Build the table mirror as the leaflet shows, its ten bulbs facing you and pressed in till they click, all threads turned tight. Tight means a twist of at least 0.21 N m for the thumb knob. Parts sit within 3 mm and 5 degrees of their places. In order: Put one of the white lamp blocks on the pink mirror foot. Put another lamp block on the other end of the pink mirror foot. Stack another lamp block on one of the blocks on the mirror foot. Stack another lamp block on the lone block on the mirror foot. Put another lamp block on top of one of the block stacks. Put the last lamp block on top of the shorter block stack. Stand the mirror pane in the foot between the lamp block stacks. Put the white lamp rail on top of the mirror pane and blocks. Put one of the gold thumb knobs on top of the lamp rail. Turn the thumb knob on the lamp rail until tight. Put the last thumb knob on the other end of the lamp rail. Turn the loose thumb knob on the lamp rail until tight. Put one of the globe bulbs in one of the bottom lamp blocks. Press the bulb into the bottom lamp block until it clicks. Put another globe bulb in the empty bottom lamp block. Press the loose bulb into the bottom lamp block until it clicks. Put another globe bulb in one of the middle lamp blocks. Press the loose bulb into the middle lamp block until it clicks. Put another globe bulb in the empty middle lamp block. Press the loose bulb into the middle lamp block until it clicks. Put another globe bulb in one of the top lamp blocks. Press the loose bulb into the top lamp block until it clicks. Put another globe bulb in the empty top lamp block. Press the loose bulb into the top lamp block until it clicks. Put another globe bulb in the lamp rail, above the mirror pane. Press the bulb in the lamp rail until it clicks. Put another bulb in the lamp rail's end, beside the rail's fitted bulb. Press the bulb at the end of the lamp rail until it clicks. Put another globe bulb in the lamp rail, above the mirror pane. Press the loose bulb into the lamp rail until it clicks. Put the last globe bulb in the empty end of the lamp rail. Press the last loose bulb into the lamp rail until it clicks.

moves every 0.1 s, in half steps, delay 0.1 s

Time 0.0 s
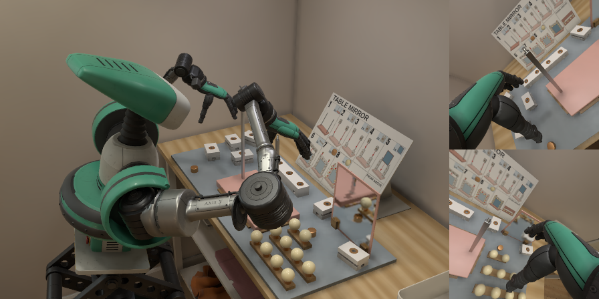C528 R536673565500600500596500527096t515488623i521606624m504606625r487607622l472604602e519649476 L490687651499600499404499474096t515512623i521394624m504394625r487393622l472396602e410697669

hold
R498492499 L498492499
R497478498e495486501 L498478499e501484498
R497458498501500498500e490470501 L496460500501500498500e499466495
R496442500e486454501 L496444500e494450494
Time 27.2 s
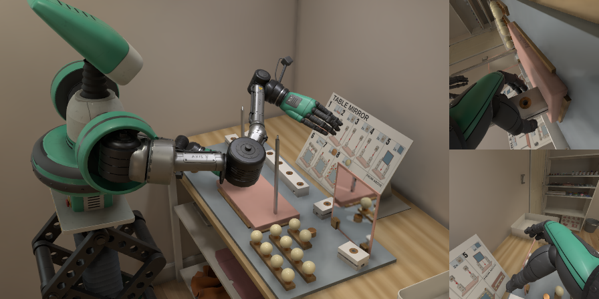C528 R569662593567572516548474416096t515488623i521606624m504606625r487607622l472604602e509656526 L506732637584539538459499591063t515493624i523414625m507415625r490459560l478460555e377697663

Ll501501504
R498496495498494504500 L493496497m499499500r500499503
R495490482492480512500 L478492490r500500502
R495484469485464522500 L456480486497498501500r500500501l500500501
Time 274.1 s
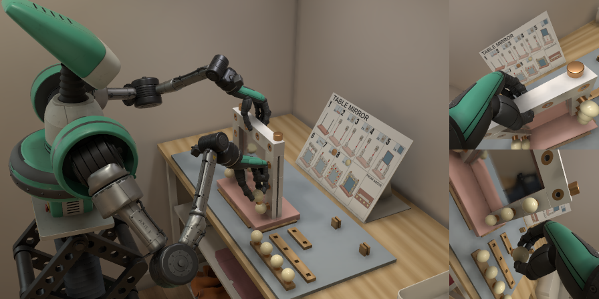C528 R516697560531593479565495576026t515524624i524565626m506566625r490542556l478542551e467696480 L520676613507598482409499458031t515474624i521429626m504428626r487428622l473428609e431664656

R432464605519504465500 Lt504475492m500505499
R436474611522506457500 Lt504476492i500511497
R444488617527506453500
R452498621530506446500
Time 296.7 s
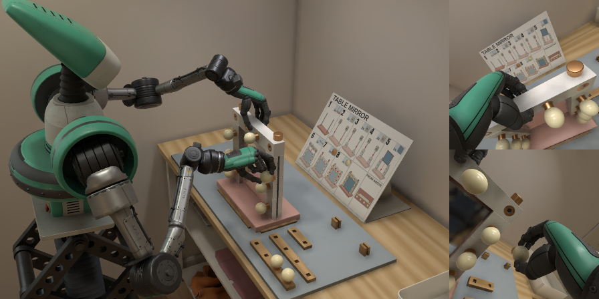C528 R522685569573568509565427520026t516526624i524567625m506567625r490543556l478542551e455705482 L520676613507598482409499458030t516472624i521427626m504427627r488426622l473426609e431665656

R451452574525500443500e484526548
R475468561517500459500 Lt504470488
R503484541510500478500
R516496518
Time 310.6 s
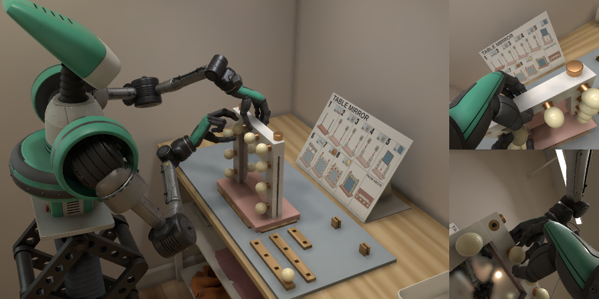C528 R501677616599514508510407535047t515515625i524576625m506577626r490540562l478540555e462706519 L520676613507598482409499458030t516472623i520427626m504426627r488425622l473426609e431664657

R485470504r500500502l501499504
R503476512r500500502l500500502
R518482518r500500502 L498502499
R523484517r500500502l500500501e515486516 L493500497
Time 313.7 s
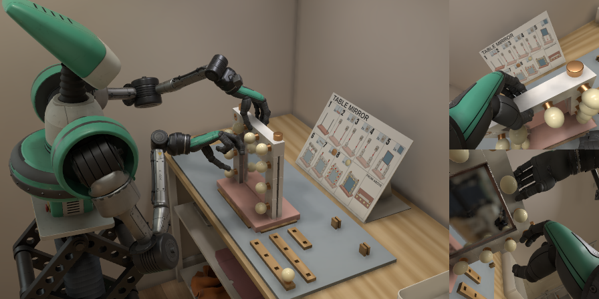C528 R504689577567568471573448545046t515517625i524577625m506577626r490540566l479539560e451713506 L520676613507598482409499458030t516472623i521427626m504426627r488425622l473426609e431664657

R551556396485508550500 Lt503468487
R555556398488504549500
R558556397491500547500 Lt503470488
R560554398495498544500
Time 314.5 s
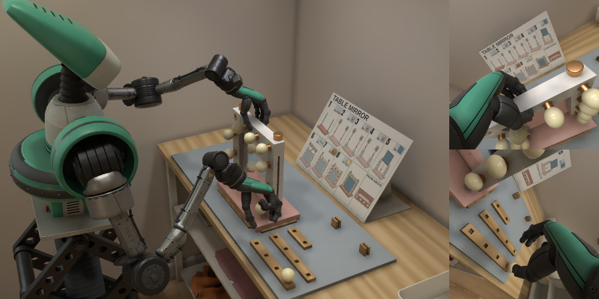C528 R525712535517591461587505550046t515516625i524577625m506577626r490540566l479539560e449710488 L520676613507598482409499458030t516472623i520427626m504426627r488425622l473426609e431664657

R564556406506486529500
R551558425505488522500
R530556455502494514500 Lt503472489i500518496m500510497
R510544483502498505500
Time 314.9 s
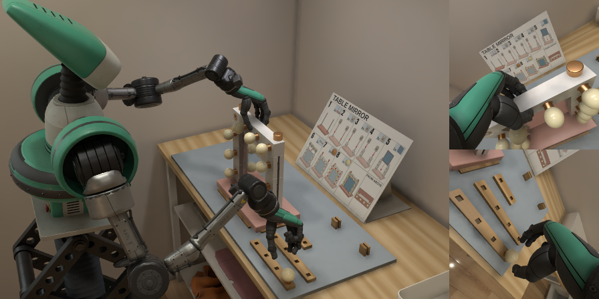C528 R537724518502594465579519558046t515516625i524577625m506577626r490540566l479539560e451708483 L520676613507598482409499458030t516472624i520427626m504426627r488425622l473426609e431664657

R502522496
hold
hold
Lt503473490i499517496
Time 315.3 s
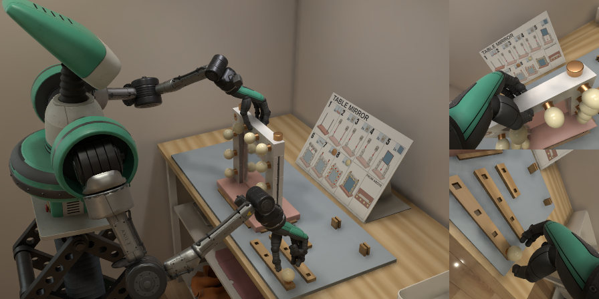C528 R537728517502594466579520558046t515516625i524577625m506577626r490540566l479539560e450708483 L520676613507598482409499458030t516472623i521427626m504426627r488425622l473426609e431664657

Lm500509497
hold
hold
R501500503
hold
Lt503472489
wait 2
R499514497t500506500i500495500m500494500
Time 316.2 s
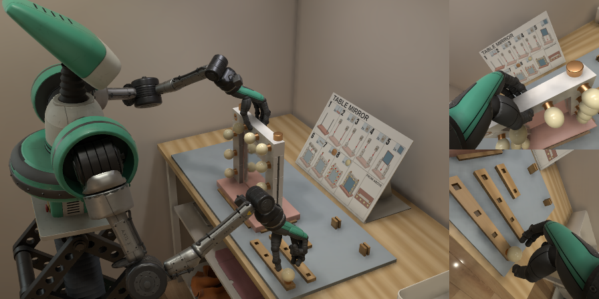C528 R537728517502594466579520558046t515516625i524577625m506577626r490540566l479539560e450708483 L520676613507598482409499458030t516472623i521427626m504426627r488425622l473426609e431664657

R501528494
R501534494503498499500t500506500i500495500m500494500
R503528495t500505500i500495500m500494500
R501518498t500504500i500496500m500494500
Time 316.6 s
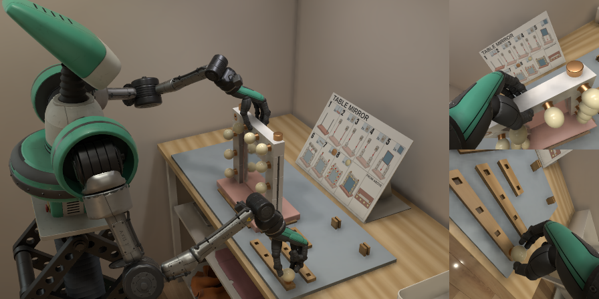C528 R538734516502594467579519559032t515523625i524571625m506570626r490540566l479539560e447709482 L520676613507598482409499458030t516472623i521427626m504426627r488425622l473426609e431664657

Rt500504500i500495500m500494500 Lt504471488
Rt500500499i500495500m500500499
Rt500502499i501500500m500498499
Rt501511498i500497499m500494498r500500499l500500499
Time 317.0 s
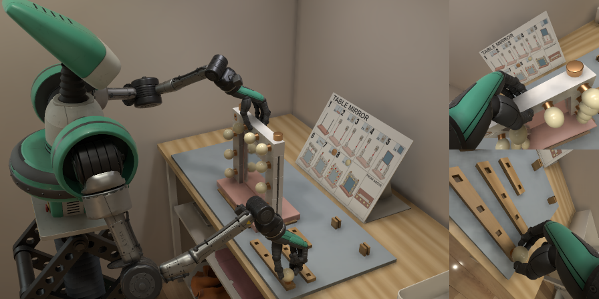C528 R538734516502594467579519559029t515523624i524567626m506568625r490540566l479539560e447709482 L520676613507598482409499458030t516472623i521427626m504426627r488425622l473426609e431664657

Rt502518496i499494498m500491497r500500497l501500497 Lt504470487i499518495m501510497
Rt502518496i498493498m500491497 Lt504469487
R500498500t502519495i498492498m500490497r500500497l501501497
R500486500t502521494i499491498m500489496r500500497l501500497 Lt504466485i500520495m500511497
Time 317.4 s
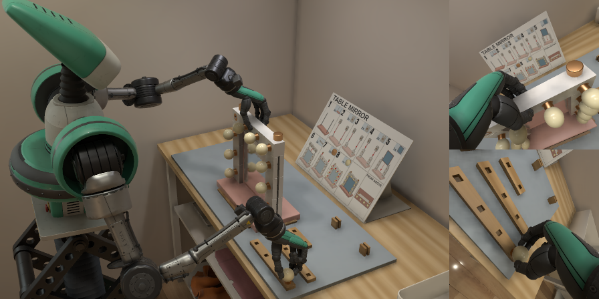C528 R537734516502594467579519559027t515525624i523567625m506567625r490540563l479539557e447709482 L520676613507598482409499458030t516472623i520427626m504426627r488425622l473426609e431664657

R497468501t502522494m499488496l500500498
R483444512496504498500t501516496i499493498m500491497r500500497l500500498 Lt504467486
R464430529495506496500l500500498 Lt504468486
R440428551491510491500t501517496m500490497r500501497l500501498
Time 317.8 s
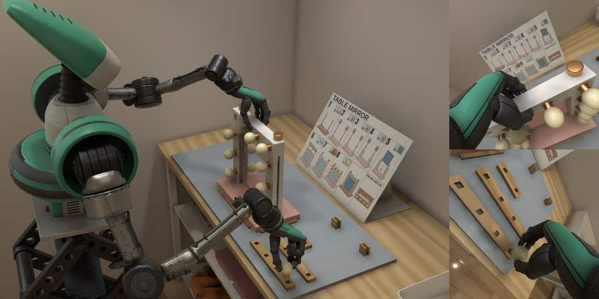C528 R534725519503594465580518557026t515526624i524567625m506567625r490540559l479540554e448709482 L520676613507598482409499458030t516472623i521427626m504426627r488425622l473426609e431664657

R423434570490512489500t501519494i499491497m499489496l500501498 Lt504469487i499518495m501510497l501502500
R421442587491512482500t502522493m499488495
R427446598492508479500t502523493i498490497r499501499l500501499 Lt504470488i499518496m501509498
R436450607495506473500l500501499
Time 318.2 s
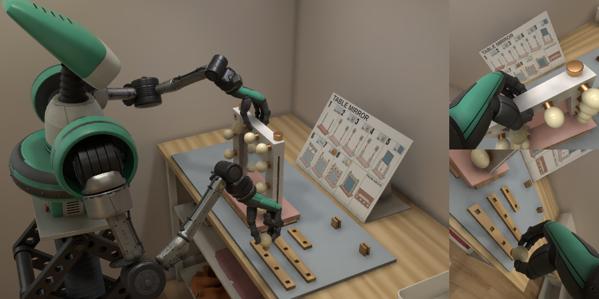C528 R521714532510591460585513550026t515526624i524567625m506567625r490541557l479541552e447710485 L520676613507598482409499458030t516472623i521427626m504426627r488425622l473426609e431664657

R441454611498504472500r500501499
R445458616499504469500
R447460617499502469500 Lt503471489i500517496l500501500
R449460617502502468500r499502499e498510592 Lt503472489
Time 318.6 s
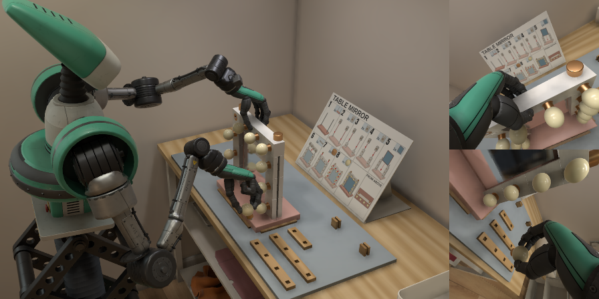C528 R509704557529586458588494547026t515526624i523567625m505566625r490542556l478542551e452712500 L520676613507598482409499458030t516472623i521427626m505426627r488425622l473426609e431664657

R452460616503500466500e490508595 Lt503473490r500501500
R453460617506498463500e496500584 Lt503474490i499516497m500508498
R458460617509494458500e508492568
R460462616515492454500t501520494i499491498m500490496e508488557
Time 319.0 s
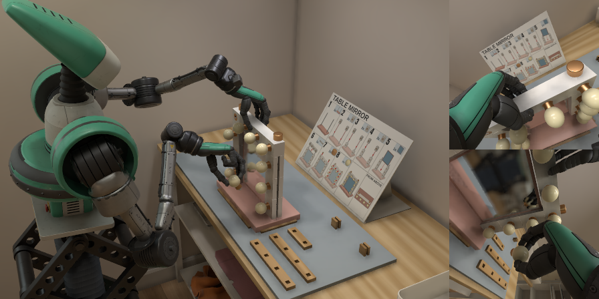C528 R500695580550577461583470547026t515526624i523567625m505566625r489543556l478542551e452712517 L520676613507598482409499458030t516472623i521427626m504426627r488425622l473426609e431664657

R462464617519488449500t501523493i499490498m500488496e510488549 Lt503475491i499515497
R467464617523484447500 Lt503476491m500507498
R471466617525478443500 Lt502477492i499514497
R476466617529476439500t501522493e533474533 Lt502478492
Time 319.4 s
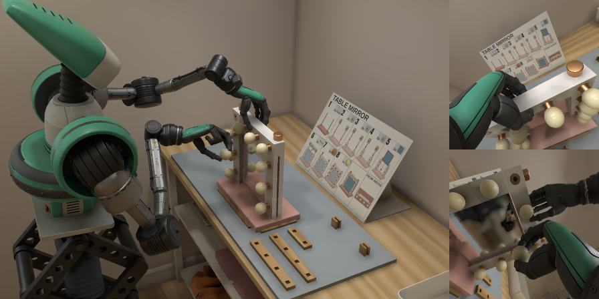C528 R494687604579558478560436547026t515526624i524567625m506567626r489543556l478542551e454709527 L520676613507598482409499458031t516472623i521427626m504426627r488425622l473426609e431664657

R479468614532474438500e538468536
R486470613531474439500e535466543 Lt503477492
R492474605527476447500e533460551 Lt503473490i500515497m500508498
R510484578517484464500e539456545 Lt504471488i500516496
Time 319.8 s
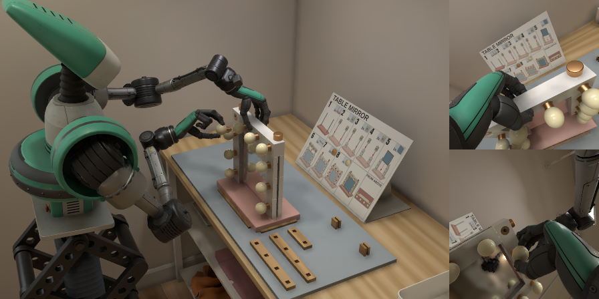C528 R490679628597522501520410538026t515526624i524567625m506567626r489543556l478542551e461702536 L520676613507598482409499458031t516472623i521427626m504426627r488425622l473426609e431664657

R523492544509492482500e537458529 Lt504470488i499517496m501509498
R523498517503496495500 Lt503471489
Rt500519494i499492497m501490496
Rt499515496i499493498m501491497
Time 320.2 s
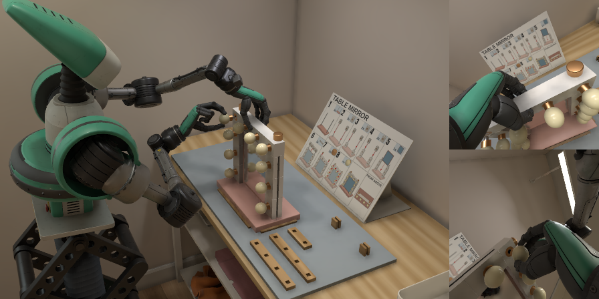C528 R494678634599514505511407535026t515526624i524567625m506567626r489543556l478542551e466697539 L520676613507598482409499458030t516472623i520427626m505426627r488425622l473426609e431664657

Lt503473490i500516497m500508498
Rt500516496
Rt501516496 Lt503475491i500515497
Lt503476491i499514496m500507498
R503500499 Lt503477492i499514497
Li499513497
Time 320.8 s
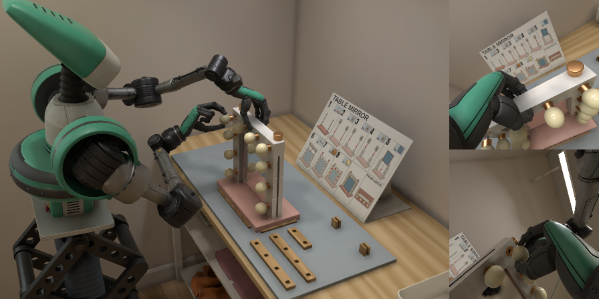C528 R494678634599514505511407536026t514525624i524566625m507567626r489543556l478542551e466697539 L520676613507598482409499458031t516472623i521427626m504426627r488425622l473426609e431664657

Lt503472489i500516496m500508498
Lt504471488
R500500500
Lt504469487i499517496m501509497
R500500500501498498500 Lt504468487i499518496r500502500
R500500500503496495500t502517496 Lt504469487
R502500501503494495500 Lm500509498
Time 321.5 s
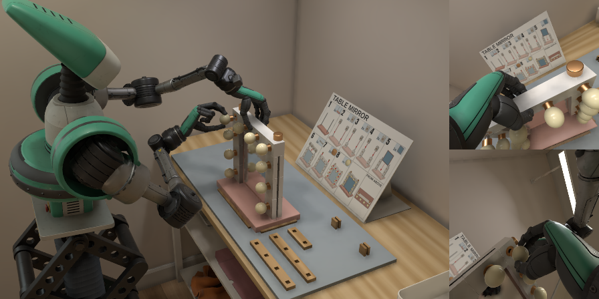C528 R494678634599513506510407535026t514525624i524566625m507567626r489543556l478542551e466697539 L520676613507598482409499458030t516472623i521427626m505426627r488425622l473426609e431664657

Lt503471488i499517496
R504500502
R505500503 Lt503472489i499516496m500508498
R509500504
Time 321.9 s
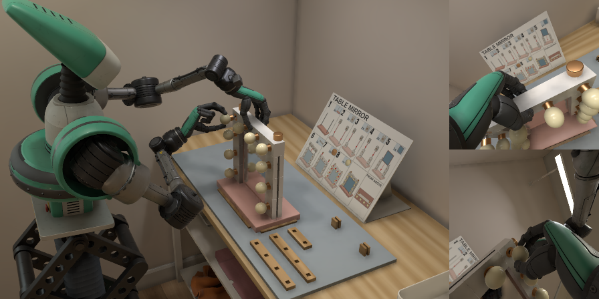C528 R494678634599511509508407535026t515525624i524567625m507567626r489543556l478542551e467697538 L520676613507598482409499458030t516472623i520427626m504426627r488425622l473426609e431664657

R511500505
R511500505
R511500505
R509498504
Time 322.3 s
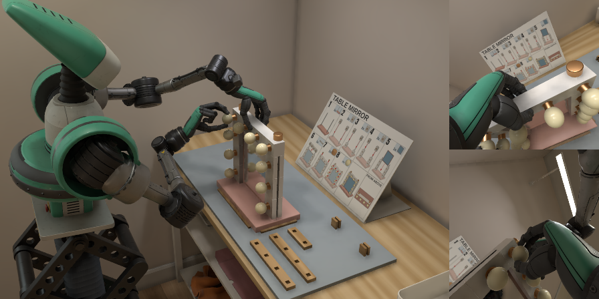C528 R496678635599511508508407535026t515525624i524567625m507567626r489543556l478542551e467696539 L520676613507598482409499458030t516472623i520427626m504426627r488425622l473426609e431664657

R507500503
Rt503519495i498493498m499490496 Lt504471488l499502500
Rt504522494i498492498m499489496
Rt505524493i498491498m499488496
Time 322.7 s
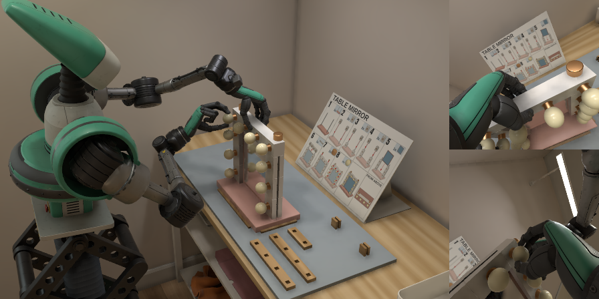C528 R496678635599511509508407535026t514525624i524566625m506567626r489543556l478542551e467696539 L520676613507598482409499458030t516471623i520426626m504426627r488425622l473426609e431664657

Rt503518495i499493498m500491497
Rt501506499i500498499m500497499
R504500500t500499500i500501500m500501500 L500502500
Rt500499500i500502500m500502500
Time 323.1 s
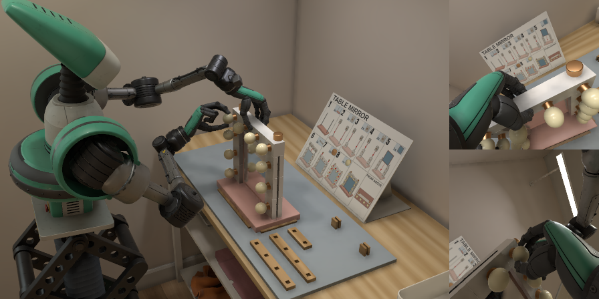C528 R496678635599511509508407535027t514524624i524566625m506567626r489543556l478542551e467696539 L520676613507598482409499458030t516471623i520426626m504426627r488425622l472426609e431664657

Rt500499500i500502500m500502500
Rt500498500i500502500m500502500
Rt500495500i500506500m500507500r500499501l500499501
Rt501492500i500509501m501509500l500499504 Lt504470488i500517496m501509498l501503500
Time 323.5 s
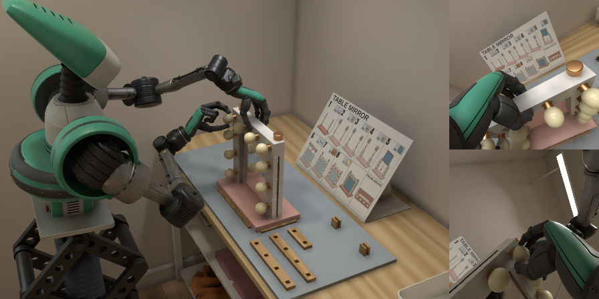C528 R497678635599511509508407535033t513522625i524569625m506570626r489543556l478542551e467696539 L520676613507598482409499458030t516471623i520426626m504426627r488425622l472426609e431664657

R496498498t501494500i500506501m501506500r500498506l500499503
R484498492t501498500i500503500r500499504l501499505
R470494488r501497504l501499504
R465484490r500499505l501499504 Lt503471488m500509498l500502500
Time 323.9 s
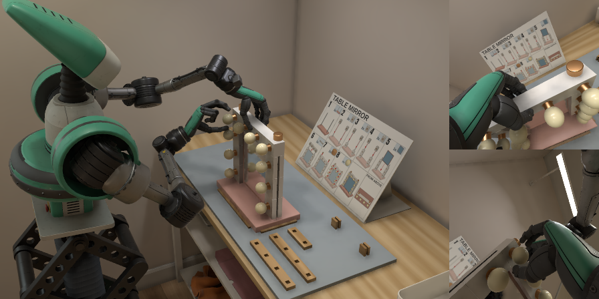C528 R495678634599511509508406535046t514516625i524577625m507577626r490541561l478540556e467697538 L520676613507598482409499458030t516471623i521426626m505426627r488425622l473426609e431664657

R469474494
R485472504r500501503e507486512
R504474511e516476517
R519480516r500500501e523470517 L496500498
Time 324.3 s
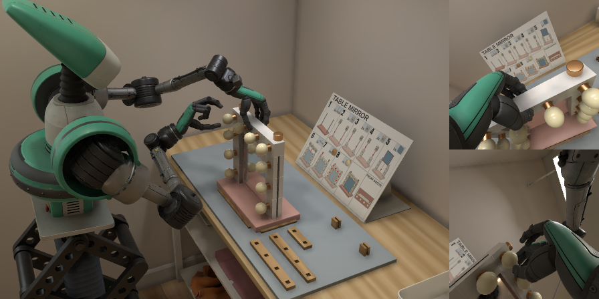C528 R490673634599511509508407535046t514516625i524577625m507577626r490540565l479539559e468695540 L520676613507598482409499458030t516471623i521426626m504426627r488425622l473426609e431664657

R524486516e523468517 L493500497
R522488515e522470515 L487500494
R523490513t502503500e516474512 L484500492
R525494512t504507500e512484508 L484502492t503472488i499520496r500503499l500502500
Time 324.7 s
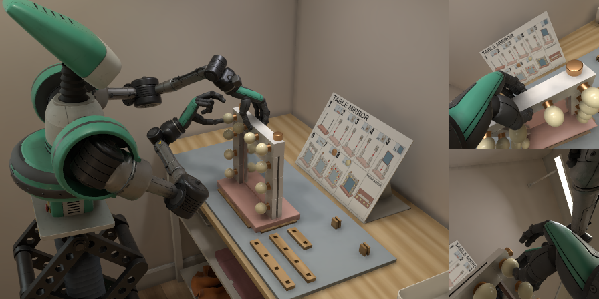C528 R493670637599512509508407535053t510509624i524577625m507577626r490540566l479539559e471690543 L519676612508598482409500458030t516468622i521424626m504423628r488423622l473423609e430665657

R524494509t507511500 L484500492t502475490i499526494m500518494r500506498l499503500
R523496507t510515500 Lt502475490i499528493r500506498l499503500
R522496504t512517500 Lr500505499
Rt514520500 L486500493
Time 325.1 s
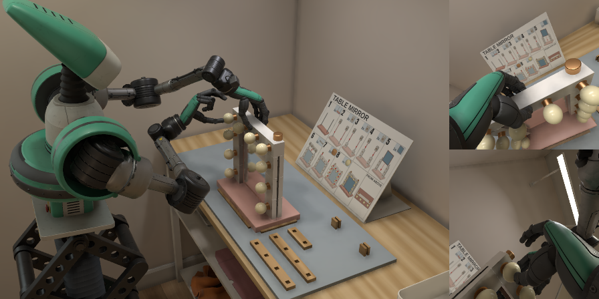C528 R493670639599514508510407535057t507505623i524577625m507577626r490540566l479539559e471689545 L518676612509598482409500458030t516466622i521421627m504421628r487420622l473421609e430665657

Rt515522500 Lt502476489i499528493
R521498501503498493500t516525500
Rt517527499 Lt503474488i499530492m500521494
Rt518529498 Lt503469484i499533491m500522493
Rt519530498 Lt504467483i499534490m500523493r500506499
Rt519532497 Lt504467482
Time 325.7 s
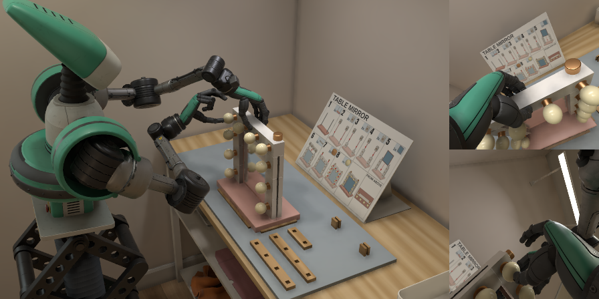C528 R493670638599515507511407536056t509506624i524577625m507577626r490540566l479539559e471689544 L518676612509598482409500458029t516465622i521421626m504420628r487420622l473420609e430665657

Rt520534496
Rt520534495 Lt504468483
Rt521535495
Lt504470485i499533491
R522496506t521535494 L490500493t503476489i499526494m500518495r500505499l500504501
R507502494t522536493 L499500497t501490497i500510499m500507499r500502500l500501500
R489508481 L510500502t500501500i500499500m500499500r500499500l500499500
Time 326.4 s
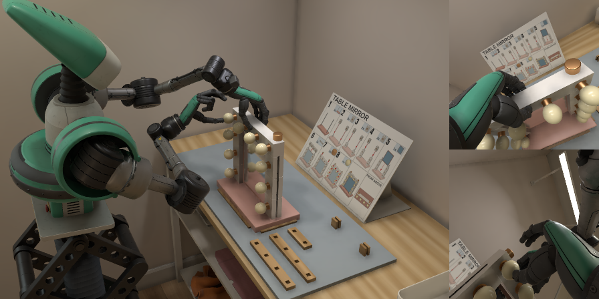C528 R493670637599515507512407536051t514511625i524577625m507577626r490540566l479539559e471689544 L518676612508598482409500458030t516466623i521421626m504420628r487419622l473420609e430665657

R477510474t519534492 L511502505
R474508466t504514496 L509502504t500500499i500497500m500497500r500497500l500497500
R471512449t488483505 Lt500499499i500496500m500497500r500497500l500497500
R474514434t485476506 L504498502t500502500i500495500m500495500r500495500l500495500
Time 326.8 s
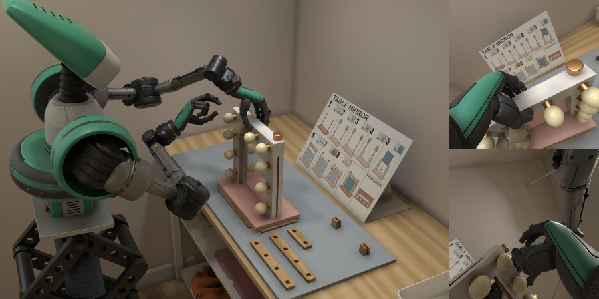C528 R488672630599512509508407535026t528536620i524577625m507577626r490540566l479539559e472692538 L519676613507598482409499458039t516472623i521418627m504418628r487417622l473417609e431665657

R476516424t487480504e504526440 L502482501t499515500i500492499m500493498r500490500l500492500
R477516423e495532436 L502462501t499519500i500496499m500496498r500492500l500495500
R479514432e486534440 L494440504t499516500i500500499m500501498r500497500l499500500
R484512446e482532449 L484428510t500506501i500504500m500504500r500502500l500504500
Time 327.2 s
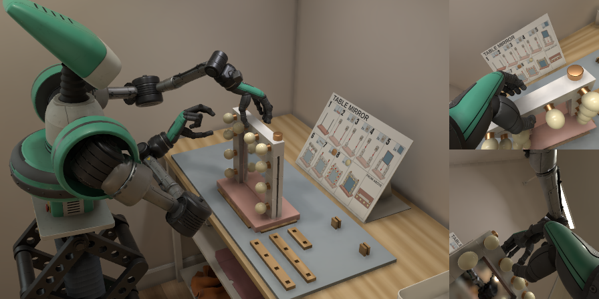C528 R483675616599511509508406534045t516517624i524577625m507577626r490540566l479539559e472698526 L520670613507598482409499458061t515489623i521413626m504413626r487408622l473411609e432662656

R490506469e486520469 L468430520t500500501i500505500m500504500r500504500l500504500
R495502487 L456440532r500505500
L446450539r500505500
L445454542500500500500r500504500
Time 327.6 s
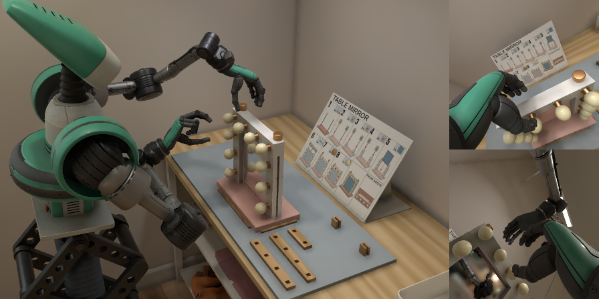C528 R482676611599511509508406534045t515517624i524577625m507577626r490540566l479539559e470700522 L513658617508598482410499457057t515489624i521417626m504417626r487413622l473415609e431658659

L450462536r500503500
R500500500 L460470528
L477482516
hold
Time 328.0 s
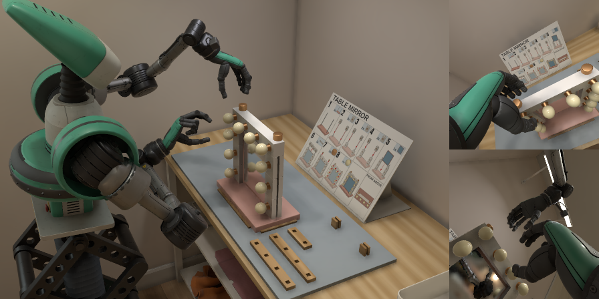C528 R482676612599511509508406534045t515517624i524577625m507577626r490540566l479539559e470701522 L504651624508598482409500458057t515489624i521418626m504417626r487417622l473415609e425656665

hold
L501500498
hold
hold
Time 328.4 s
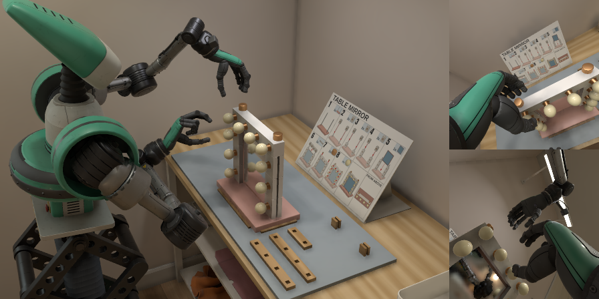C528 R482676612599511509508406534045t515517624i524577625m507577626r490540566l479539559e470701522 L504651624508598482409499458057t515489624i521418626m504417626r487417622l473415609e425656665

hold
R498498499
hold
hold
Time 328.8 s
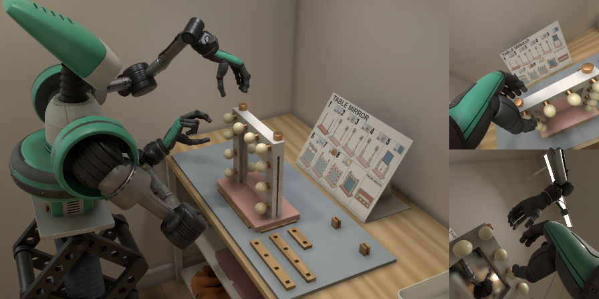C528 R482676612599511509508406534045t515517624i524577625m507577626r490540566l479539559e470701522 L504651624508598482409499458057t515489624i521418626m504417626r487417622l473415609e425656665

hold
hold
hold
hold
